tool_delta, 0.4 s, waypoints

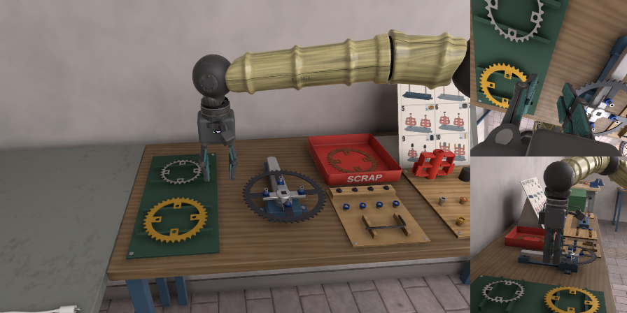R -47 452 640, 0 100 0, 100 0 7, 49. Camera 558, -1 55 84, 100 2 0

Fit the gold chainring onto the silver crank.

R437351507500500500500
